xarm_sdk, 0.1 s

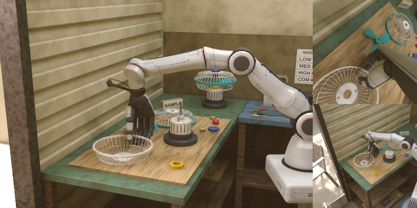R 755 -98 897, 12 47 -87, -22 -85 -48, 40, tips 22 36 177, 30 97 178, 6 97 178, -18 98 173, -39 101 155. Camera 664 1515 1490, -1 -96 -26, -100 1 0
arm.set_servo_cartesian([755.3, -97.8, 897.1, -151.0, -0.1, -14.5])
arm.set_gripper_position(250)
arm.move_thumb(21.5, 35.9, 177.0)
arm.move_index(29.7, 97.3, 177.8)
arm.move_middle(5.7, 97.4, 178.0)
arm.move_ring(-17.6, 97.8, 172.7)
arm.move_little(-39.2, 100.9, 155.3)

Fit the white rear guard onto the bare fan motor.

arm.set_servo_cartesian([755.3, -98.2, 897.4, -151.0, -0.1, -14.6])
arm.set_gripper_position(216)
arm.move_thumb(21.5, 41.9, 177.0)
arm.move_index(29.7, 93.3, 177.8)
arm.move_middle(5.7, 92.4, 178.0)
arm.move_ring(-17.6, 92.8, 172.7)
arm.move_little(-39.2, 95.9, 155.3)
